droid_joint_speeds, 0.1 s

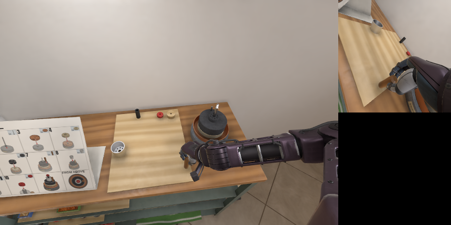R joints 68 55 -112 126 16 -50 73, 391 -117 83, 0 0 -100, 88 47 0, 16, tips 13 25 104, 21 53 105, 5 53 105, -8 33 49, -18 34 44. Torso joints 806. Base. Camera 129 -13 666, 66 -8 -75, -13 -99 0

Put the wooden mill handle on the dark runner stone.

[0.66, -0.22, -0.08, -0.28, 0.87, 0.29, -0.50, 0.99, 0.000, 0.000, 0.000, 0.000, 0.000, 0.000, 0.000, 0.000, 0.000, 0.000, 0.000, 0.000, -0.001, 0.012, 0.000, -0.006, 0.000, 0.000, 0.00]
